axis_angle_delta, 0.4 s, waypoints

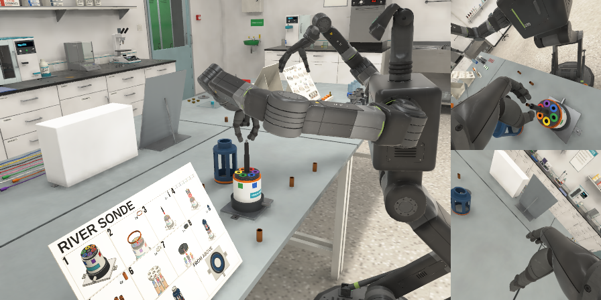R 382 -440 386, 0 0 -100, 100 0 0, 96, tips 15 -12 123, 21 106 124, 4 106 125, -13 107 122, -28 104 102. L 469 134 254, 1 0 -100, 68 73 0, 24, tips 16 -27 125, 24 -67 126, 7 -67 125, -10 -40 66, -22 -39 58. Base. Camera 199 1235 626, 28 -90 -34, -96 -28 -3

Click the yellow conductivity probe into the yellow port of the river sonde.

right position: 0.0 0.0 0.0; rotation: -0.95 0.10 -0.31 0.1
left position: 0.0 0.1 0.6; gripper: 2.4; thumb: -0.1 0.0 0.0; index: 0.0 0.0 0.0; middle: 0.0 0.0 0.0; ring: 0.0 0.0 0.0; little: 0.0 0.0 0.1
base: 0.0 0.0 0.0
